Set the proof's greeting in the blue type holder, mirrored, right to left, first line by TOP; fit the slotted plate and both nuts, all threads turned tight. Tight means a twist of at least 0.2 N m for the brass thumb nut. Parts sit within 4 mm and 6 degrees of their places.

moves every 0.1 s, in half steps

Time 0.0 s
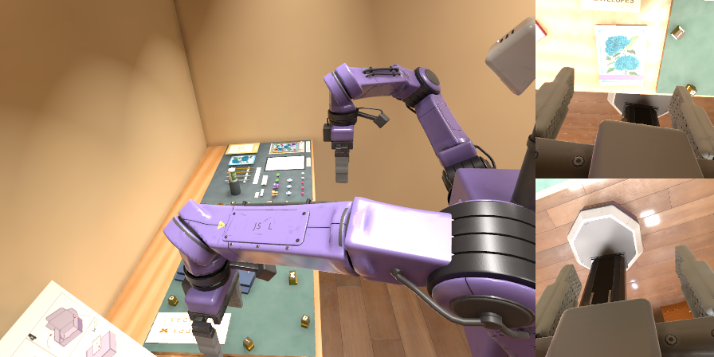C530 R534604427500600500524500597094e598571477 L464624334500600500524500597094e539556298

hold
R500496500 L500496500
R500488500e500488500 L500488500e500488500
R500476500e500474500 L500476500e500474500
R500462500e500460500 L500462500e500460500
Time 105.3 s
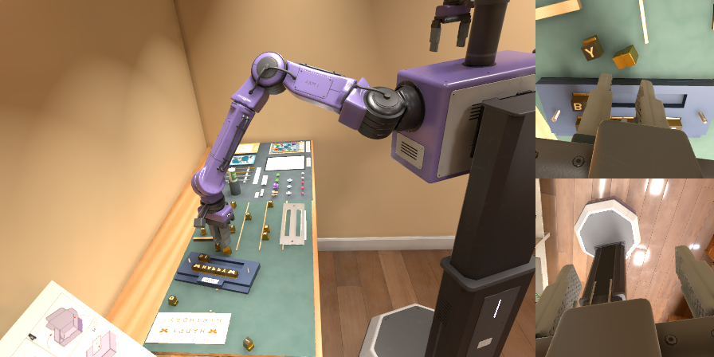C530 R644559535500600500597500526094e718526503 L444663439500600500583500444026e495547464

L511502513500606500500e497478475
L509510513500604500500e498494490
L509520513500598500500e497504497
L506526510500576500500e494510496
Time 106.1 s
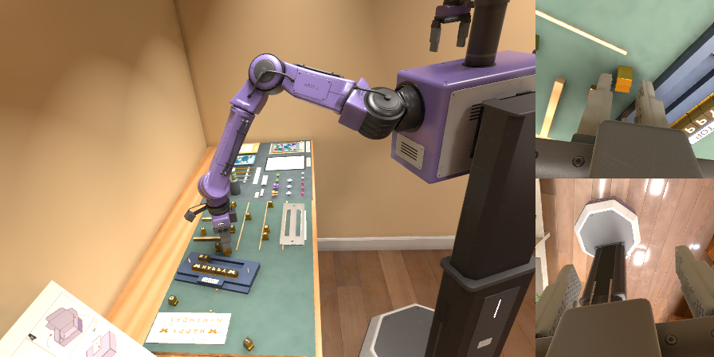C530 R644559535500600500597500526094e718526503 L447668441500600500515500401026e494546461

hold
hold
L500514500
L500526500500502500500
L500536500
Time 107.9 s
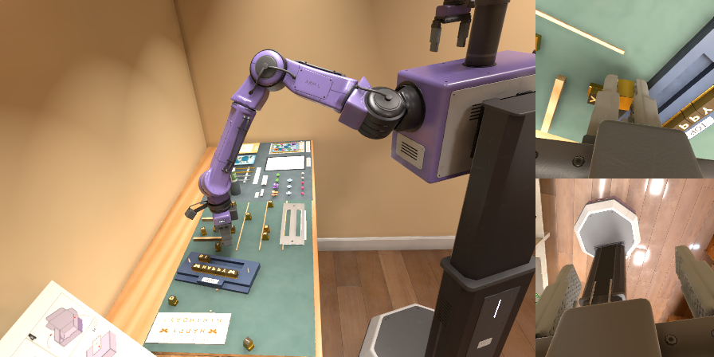C530 R644559536500600500597500526094e718526503 L449665440500600500517500402015e495543461

L582498441500458500500
L597500430500450500500
L606500425499448498500
L606500425499446498500
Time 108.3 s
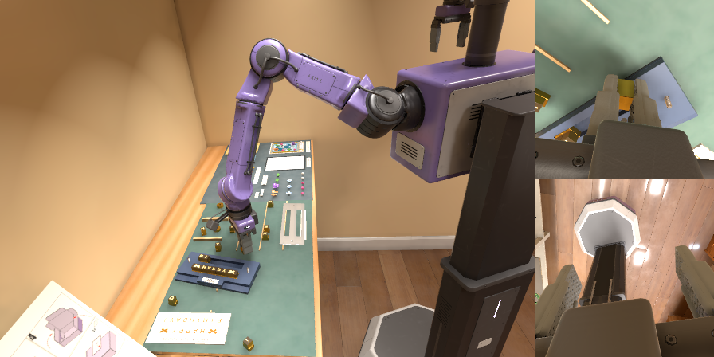C530 R644559535500600500597500526094e718525503 L465665428499600500546500411015e496536455

L604500426500448500500e498470428
L599506430500450500500e495478420
L578522446499462498500e487504439
L551538465499474498500e479528461
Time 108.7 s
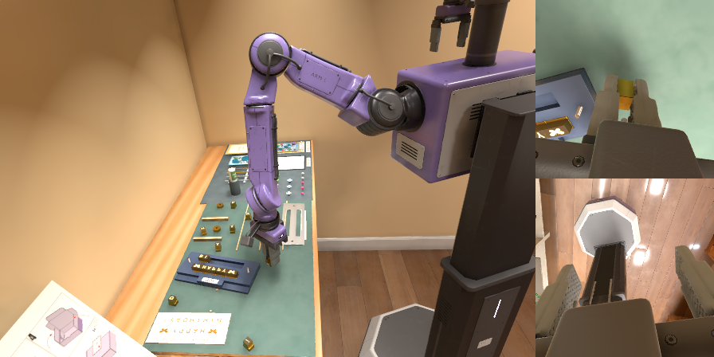C530 R644559535500600500597500526094e718525503 L483666415499600500572501430015e495532441

L524542484e479534478
L509536495e483532489
L502526499e487526501
L500518500500500500500e491520505
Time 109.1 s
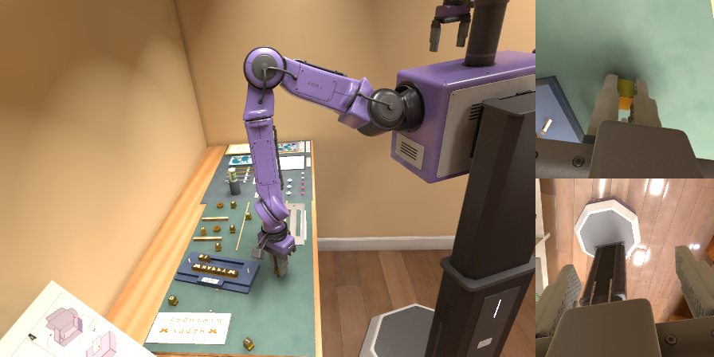C530 R644559535500600500597500526094e718526503 L487674413500600500575500434015e491539439

L500510500e495514504
L500508500
hold
hold
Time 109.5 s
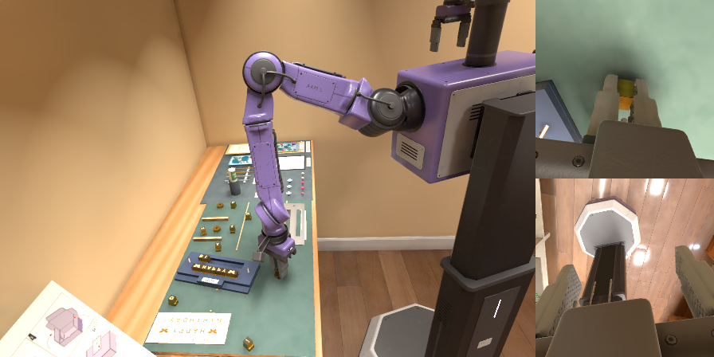C530 R644559535500600500597500526094e718526503 L487675413500600500575500434015e490541439

hold
hold
L500498500500500500511
L500500500
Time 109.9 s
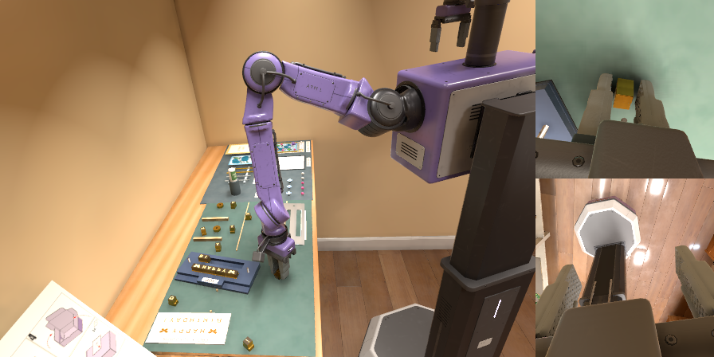C530 R644559535500600500597500526094e718526503 L486675413500600500575500434026e490541439

hold
hold
L500498500
L500490500502500499500
L498482501506500498500
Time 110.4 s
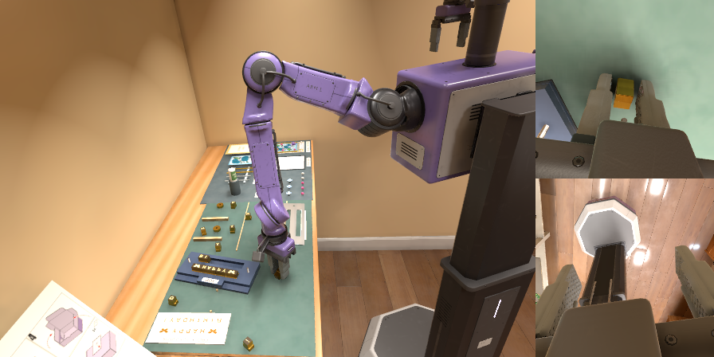C530 R644559535500600500597500526094e718526503 L486675413500600500575500434026e490540439

L496486500517500487500e498508516
L495494498530500473500e486532508
L495498491544500459500
L494496490556500451500
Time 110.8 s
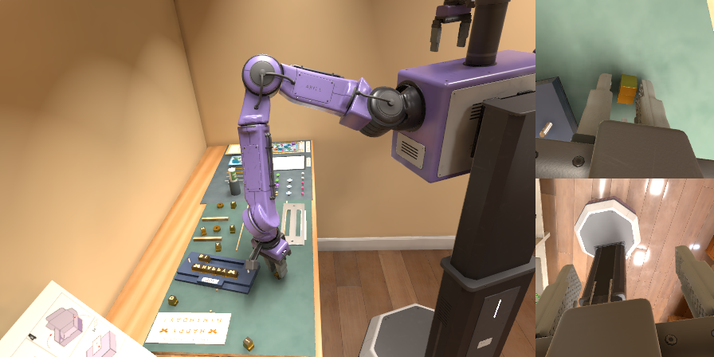C530 R644559536500600500597500526094e719525503 L485673413514597517575501434026e489545440

L494490485561500447500
L494488485560500445500
L497488486549500455500
L497494493533500470500
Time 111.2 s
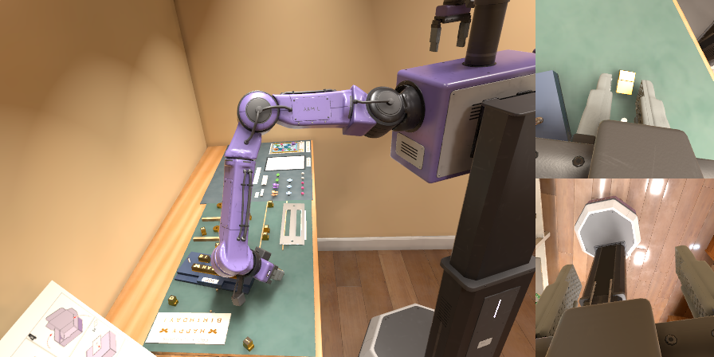C530 R644559535500600500597500526094e719526503 L484671410544575550575500434026e485561424

L497498499518498485500
hold
hold
hold
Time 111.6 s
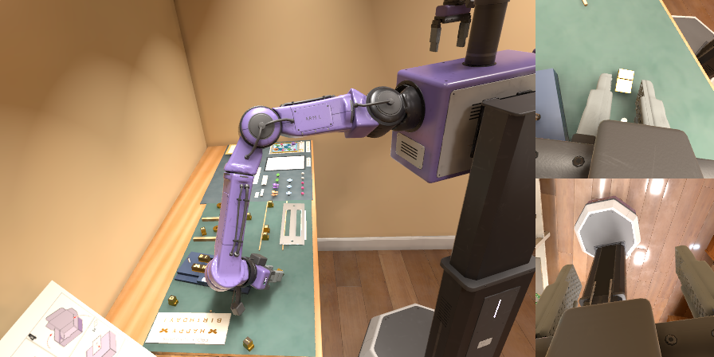C530 R644559535500600500597500526094e719525503 L484671410548568556576499435026e485566420

hold
L504506505
L508512510501500502500
L509516512
